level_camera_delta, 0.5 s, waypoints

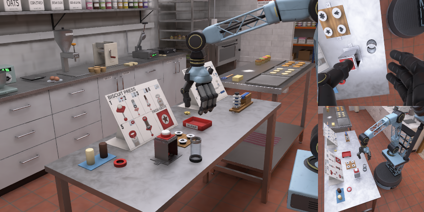R 150 402 1249, -1 100 1, 65 1 -76, 80, tips 0 -53 176, 30 50 178, 0 50 178, -30 50 178. Base. Camera 661, -1 30 95, 100 3 0

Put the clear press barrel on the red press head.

R499601499500500500500t500500500i500500500m500500500r500500500 B500500500
